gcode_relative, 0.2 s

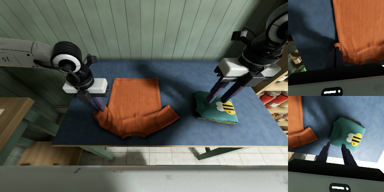R 377 -276 132, 0 0 -100, -1 -100 0, 44. L 385 190 49, 0 0 -100, -1 -100 0, 3. Base. Head 0 54. Camera 143 0 479, 58 0 -81, 0 -100 0

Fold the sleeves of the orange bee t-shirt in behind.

T2 G91 G1 X0.5 Y-6.6 Z11.0 A0.0 B0.0 C0.0 S0.0
